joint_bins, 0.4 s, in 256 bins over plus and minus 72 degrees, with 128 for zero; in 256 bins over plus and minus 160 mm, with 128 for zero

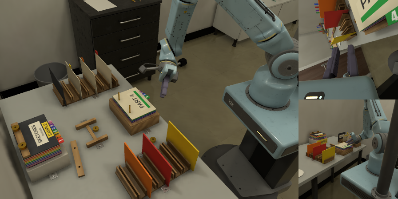R joints 32 45 -12 126 57 82 62, 453 -125 881, 48 72 -50, -8 -53 -84, 19. Torso joints 518. Base. Camera 806 508 1507, -32 -67 -67, -92 39 5

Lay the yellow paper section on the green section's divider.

107 121 125 118 98 115 142 67 128 128 128 128
